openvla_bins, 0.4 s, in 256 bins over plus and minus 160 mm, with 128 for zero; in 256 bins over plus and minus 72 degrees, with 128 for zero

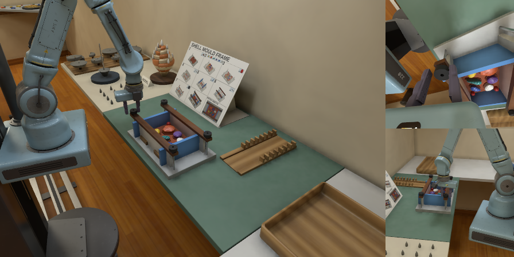R -228 -79 1108, -2 84 54, 92 -20 34, 36. Base. Camera 657, 0 -84 -55

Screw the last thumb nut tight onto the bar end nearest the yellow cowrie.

120 125 132 130 64 86 0 128 128 128
